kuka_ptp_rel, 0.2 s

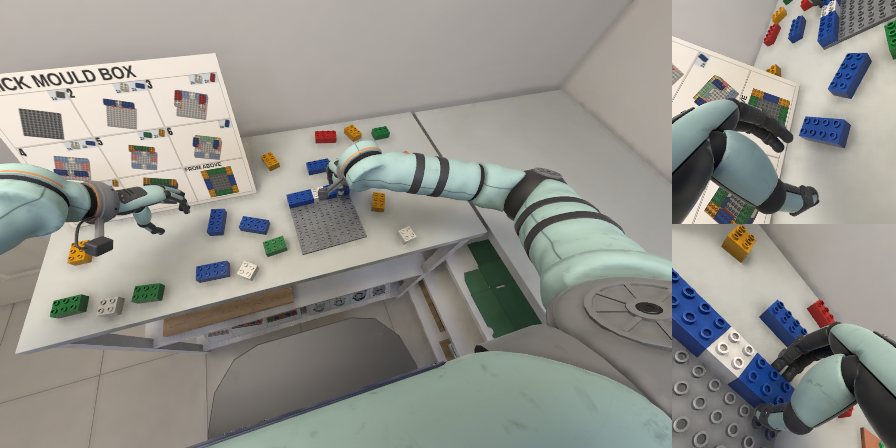R joints 53 49 -56 113 56 -92 96, 506 -142 28, 1 0 -100, 100 5 1, 31, tips 12 17 104, 20 60 105, 5 61 105. L joints 41 72 -39 119 88 -62 24, 464 221 87, 0 0 -100, -70 71 0, 46, tips 13 -10 104, 20 -69 105, 6 -69 106. Torso joints 224. Base. Head -15 53. Camera 139 -19 529, 46 -16 -87, -26 -96 4

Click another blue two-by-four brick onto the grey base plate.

R: PTP_REL {A1 2.38, A2 1.75, A3 0.45, A4 1.56, A5 3.52, A6 -1.56, A7 1.53}
R: GRIP(39.7)
R: SET_thumb({thumb_x -0.1, thumb_y -5.0, thumb_z 0.1})
R: SET_index({index_x 0.2, index_y 4.0, index_z 0.1})
R: SET_middle({middle_x 0.0, middle_y 3.1, middle_z 0.1})
L: PTP_REL {A1 0.09, A2 0.11, A3 0.06, A4 0.09, A5 0.12, A6 -0.06, A7 0.07}
L: GRIP(46.8)
